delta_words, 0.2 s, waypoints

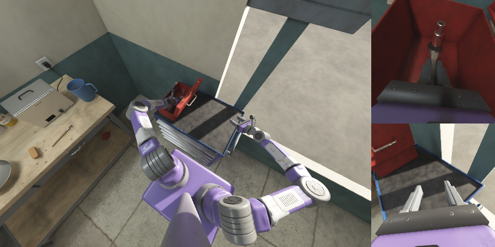R 358 791 420, -37 50 78, 90 1 43, 55. L -56 921 703, 43 62 66, 84 0 -54, 15. Camera 954, 0 90 44, 100 0 0

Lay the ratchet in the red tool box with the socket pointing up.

R near 1 L down 7 near 2 close 15
